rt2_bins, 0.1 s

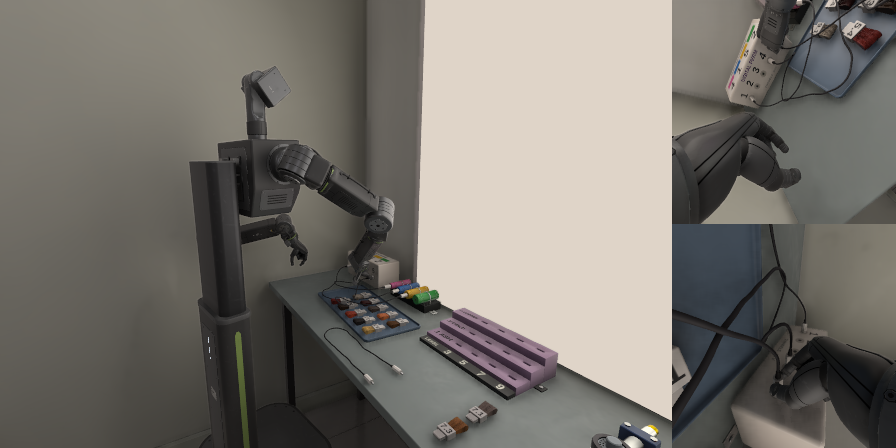R 529 -36 55, 77 -10 -63, 12 99 -1, 1, tips 15 31 104, 13 50 106, 5 38 53, -9 36 47, -18 35 43. L 282 163 121, -11 32 -94, -95 24 19, 14, tips 13 -20 105, 13 -58 105, 6 -37 63, -9 -34 55, -18 -33 49. Base. Camera -474 -1055 574, 61 77 -19, 78 -63 -2

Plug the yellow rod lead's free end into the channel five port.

0 126 129 128 128 128 128 255 127 126 129 127 130 130 128 128 128 128 128 128 128 128 128 128 128 128 128 128 128 211 128 128 128 128 128 128 128 128 128 128 128 128 128 128 128 128 128 128
